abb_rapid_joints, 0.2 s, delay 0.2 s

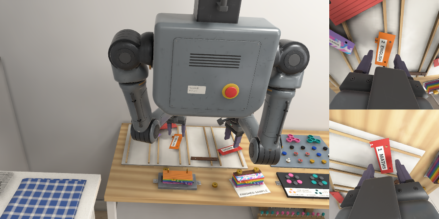R joints -12 -1 0 103 -3 -90 66, 369 -235 831, 2 1 -100, -89 -45 -3, 62. L joints 5 -8 -22 82 8 -88 -1, 433 43 826, -1 -9 -100, -26 -96 9, 62. Torso joints 558. Base. Camera -809 143 1692, 86 -2 -51, 0 -100 5
T_ROB_R: MoveAbsJ [-11.6,-0.7,-0.1,102.9,-3.4,-90.1,66.4], vmax, fine, tool0;
T_ROB_R: g_MoveTo 62.2;
T_ROB_L: MoveAbsJ [4.9,-7.5,-21.6,81.9,8.1,-87.7,-0.8], vmax, fine, tool0;
T_ROB_L: g_MoveTo 62.2;
Set_torso [558.1];
Set_base [0.0,0.0,0.0];

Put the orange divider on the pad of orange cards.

T_ROB_L: MoveAbsJ [4.4,-7.3,-22.0,79.2,8.1,-83.7,-0.6], vmax, fine, tool0;
